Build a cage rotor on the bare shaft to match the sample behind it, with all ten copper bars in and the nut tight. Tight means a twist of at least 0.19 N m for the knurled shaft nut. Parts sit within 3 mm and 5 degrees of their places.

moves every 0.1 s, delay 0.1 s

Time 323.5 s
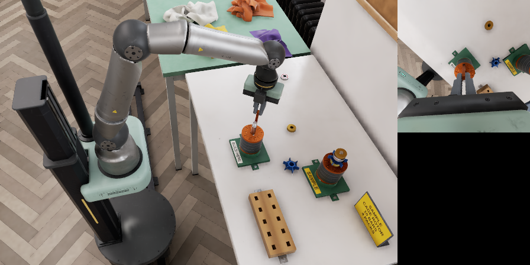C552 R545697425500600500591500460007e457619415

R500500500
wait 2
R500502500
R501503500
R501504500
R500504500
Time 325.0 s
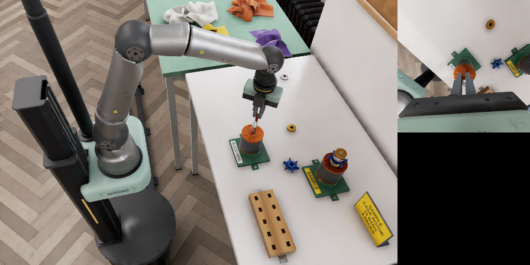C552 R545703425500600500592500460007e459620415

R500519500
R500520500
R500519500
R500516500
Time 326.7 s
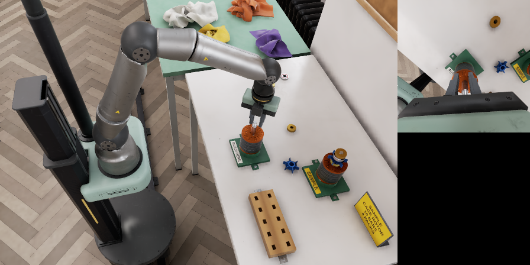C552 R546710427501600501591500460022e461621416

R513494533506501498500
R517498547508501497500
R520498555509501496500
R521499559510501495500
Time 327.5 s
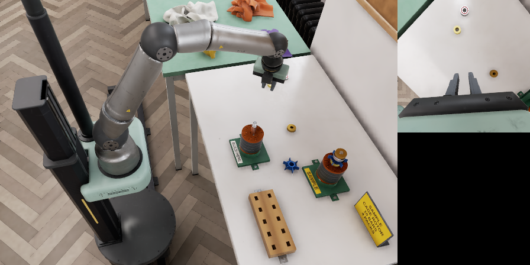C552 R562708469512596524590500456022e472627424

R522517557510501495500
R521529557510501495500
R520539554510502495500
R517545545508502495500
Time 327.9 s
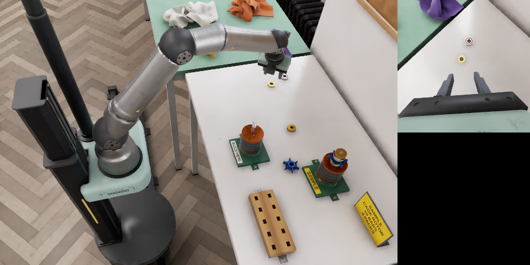C552 R572720496519590539589501454048e485638433

R512544534506501496500
R507536520504500497500
R504526509
R502514502
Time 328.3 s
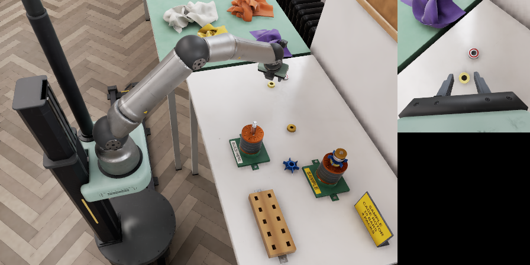C552 R576734506523587544589500454048e492646437

hold
R500501499
hold
hold
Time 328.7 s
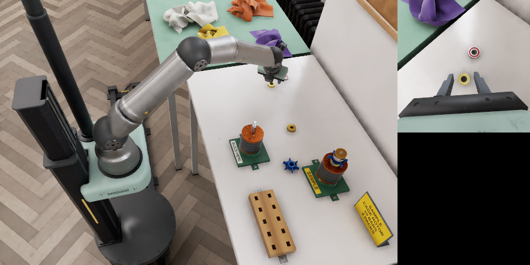C552 R576736507523587544589500454048e493647438

R500504500
R499509500
R499513500
R500513500501500500500
R500509500
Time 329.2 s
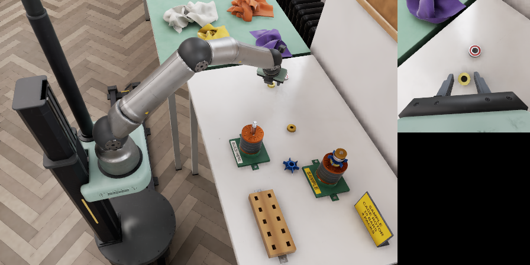C552 R576741507523587544589500454048e494649438

hold
R500500500
R500500500500500500460
R500500500500500500460
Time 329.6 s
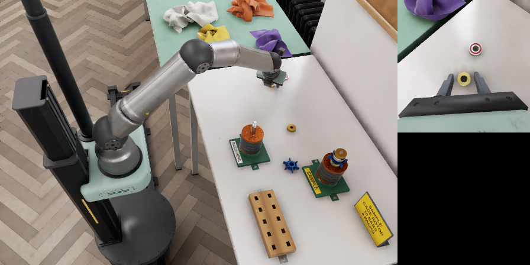C552 R576742507523586545589500454048e495649437

R500500500500500500466
hold
hold
hold
R500495500
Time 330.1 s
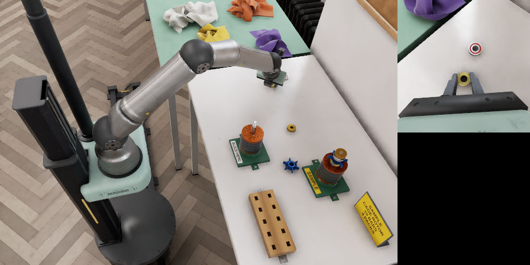C552 R576742507523586545589500454029e495650437

R499488498
R496476490500502500500
R493464479500503500500e481475484
R487456463500505500500e473466475
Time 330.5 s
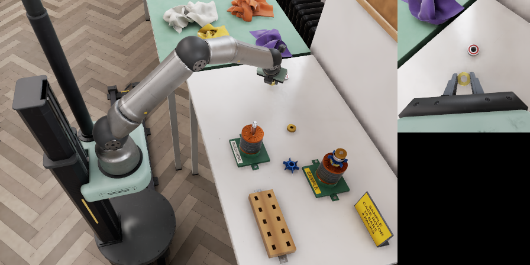C552 R574732502525586544587500451029e490643434

R482454450499507500500e463461471
R479453444499508501500
R479453441500508501500
R479453440500508501500
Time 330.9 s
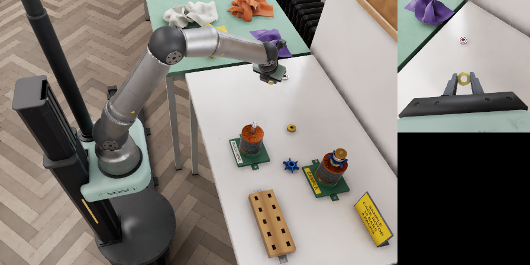C552 R566711479530586541581500442029e471626422

R478454440500508501500
R478461440500508501500
R479471440500508500500
R479483441499508500500
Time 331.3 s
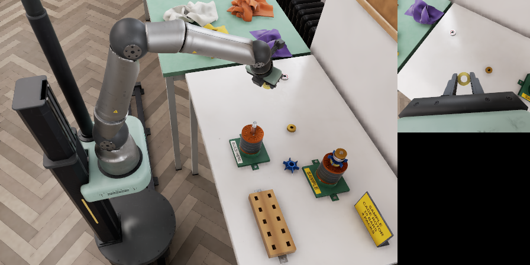C552 R556694452535586537573500432029e451617415

R479493442499508501500
R481499447500507501500
R484501453500506500500
R487503463500505500500
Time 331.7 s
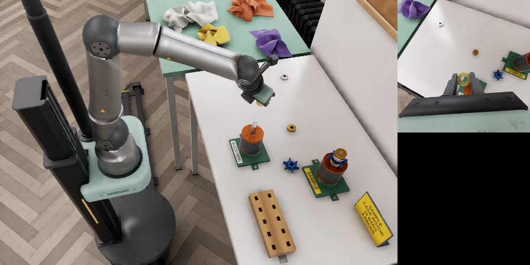C552 R547693429538586533565500424029e439615413

R490505472500504501500
R494509482499503501500
R497511490
R499509496
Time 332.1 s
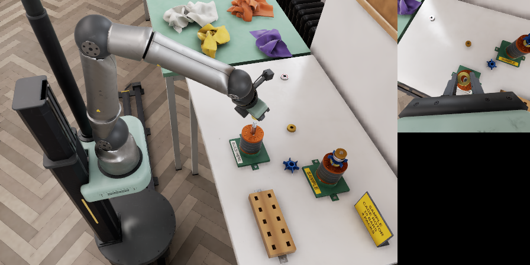C552 R544696420539587531562500422029e437614412

R499506498
R500504500
R500503500
hold
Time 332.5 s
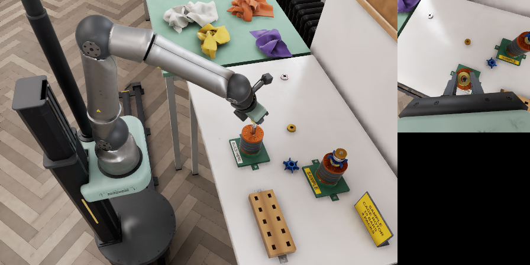C552 R544698420539587531562500422029e437614412

hold
hold
R500505499
R500511499
R500514499
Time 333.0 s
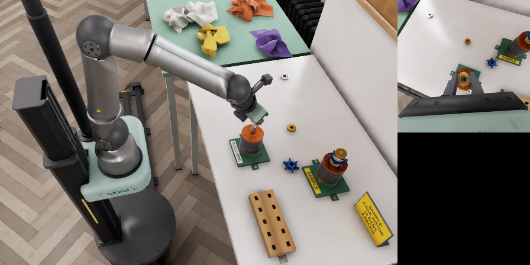C552 R544700420539587531562500422029e438615412

R499514500
R500514500
R500515500
R500517500
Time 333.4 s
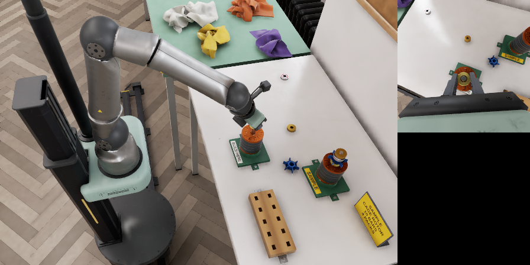C552 R544706420539587531562500422029e441615411

R500517500
R500515500
R500512500
R500507500
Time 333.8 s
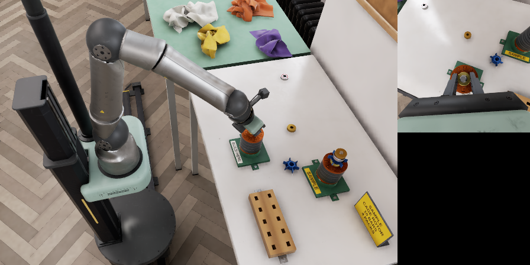C552 R544713420539587531562500422029e444616410

R500503500500500500519
hold
hold
hold
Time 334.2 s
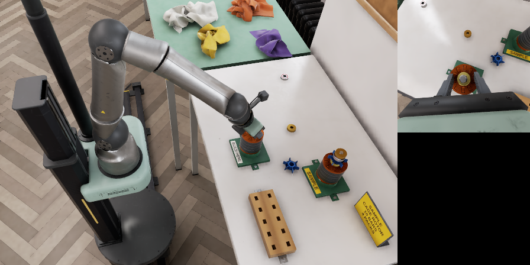C552 R544715420539587531562500422048e445616410

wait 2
R500496500
R500490500
R500479500
R502468499
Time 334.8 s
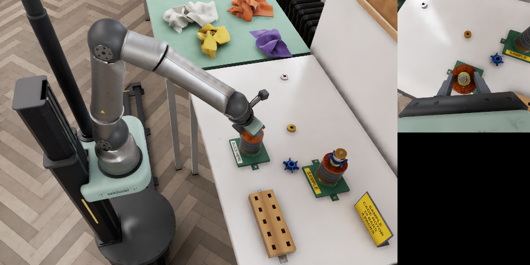C552 R544711420539587531562500422048e442615411

R507463496500503500500
R515468493500508500500
R528489487501515500500
R540512481501521500526
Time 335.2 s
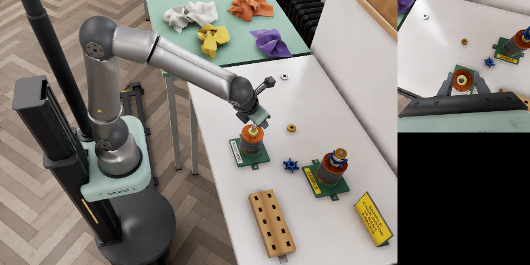C552 R549697417542587527555500417048e442615411

R549531477500525500500
R552541476499526500500
R547545477500524499500
R539546481500521499500
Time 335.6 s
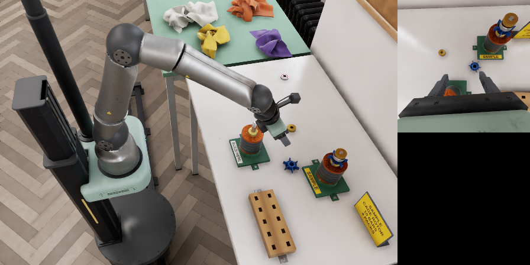C552 R570711407548587511521500402074e463622410

R526545487499515499500
R516543493499508499500e530517508
R506533496e521513507
R501524499500501500500
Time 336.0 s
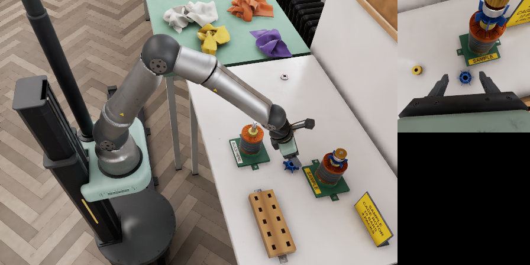C552 R579728402550587502503500400074e475628413

R500514500
hold
hold
hold
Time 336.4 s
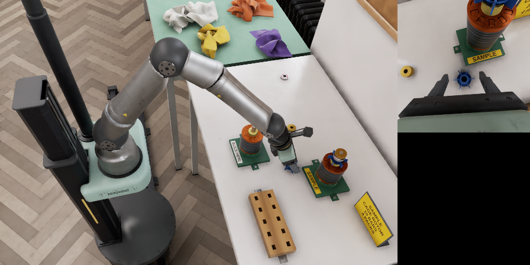C552 R580735402550587501502500400074e479631413

R500505500
R500510500
R500515500
R500516499
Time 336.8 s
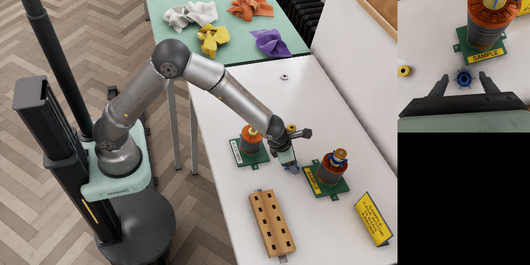C552 R580739402550587501502500400074e480632413

R501511499
R501504500
hold
R500500500500500500460
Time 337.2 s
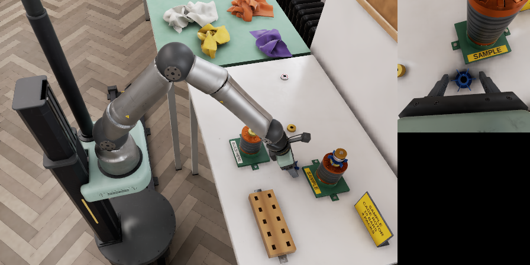C552 R580742402550587501502500400074e482633412

R500500500500500500460
R500500500500500500460
R500500500500500500490
R500500500500500500490
R500500500500500500490
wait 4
R500495500
R499489500
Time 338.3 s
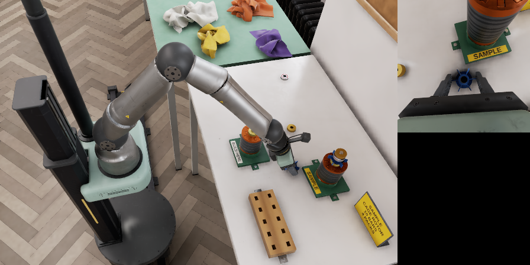C552 R580742402550587501502500400057e482633412

R498476501500499500500
R496464502500496500500
R487456506500487500500
R477454512500477500500
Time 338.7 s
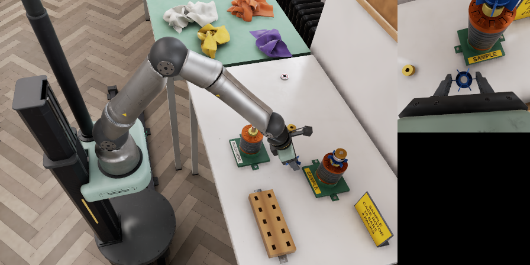C552 R579732402550587503505500400057e477629413

R468453516500469500500
R462453520500463500500
R459453521501460501500
R459454521501460501500
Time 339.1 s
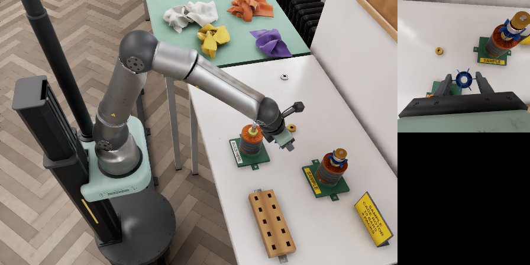C552 R564709410543587526554499416057e456619407

R462461519500463501500
R466471516500468500500
R473485513501474501500
R480498510501480501500
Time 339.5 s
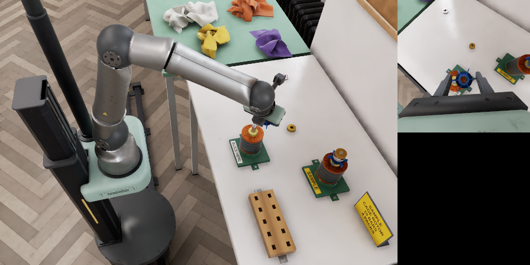C552 R548693418524587544588499453057e448617407

R488508507501487501500
R493512504500493500500
R497510501500497500500
R499506500
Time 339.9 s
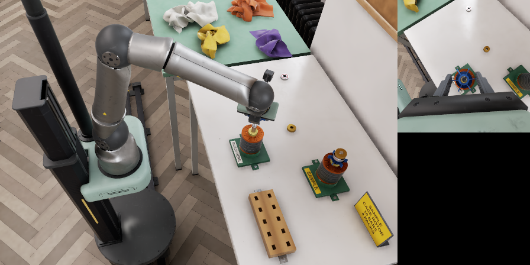C552 R543696420516587548595500469057e449617407

R500504500
R500503500
hold
hold
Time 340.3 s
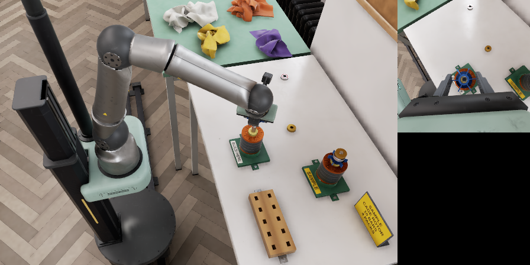C552 R543698421516586548595500469057e450617406

hold
R500506500
R500512501
R501514501
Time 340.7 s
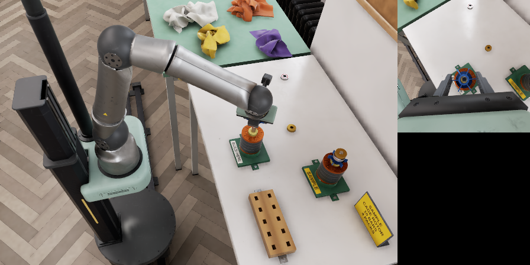C552 R543701421516587548595500469057e451618406

R501514500
R500516500
R500517500
R500516500
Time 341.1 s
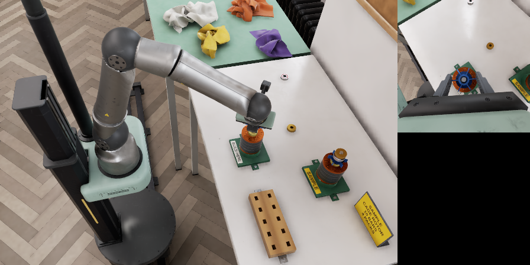C552 R543708421516586548595500469057e453618405

R500512500
R500507500
R500503500500499500517
R500501500
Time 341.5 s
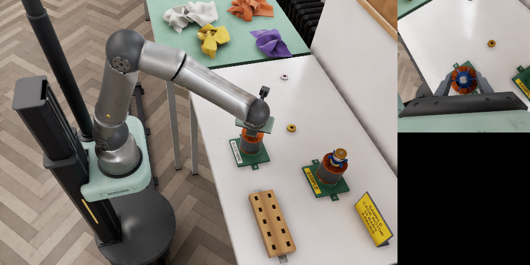C552 R543711421515586548595500469073e455619405

hold
hold
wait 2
R500496500
R500492500
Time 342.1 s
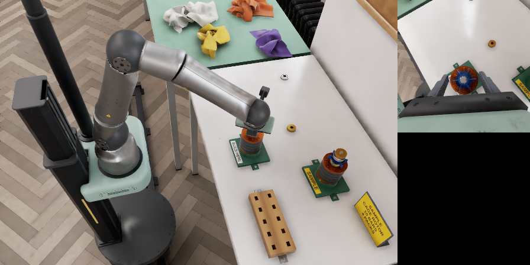C552 R543711421515586548595500470074e455619405

R500487501
R501485503500501500500
R505490511
R510495520500502500500
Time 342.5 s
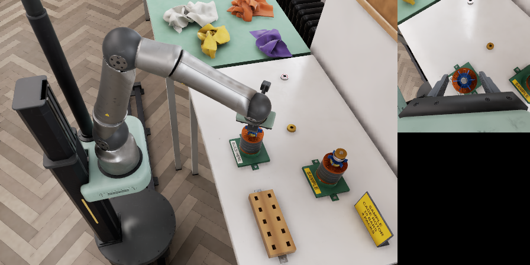C552 R544705423516586548595500469074e453618406

R517499534500503500500
R522500546500504500500e515505505
R526500552500504500500
R527500554500504500500
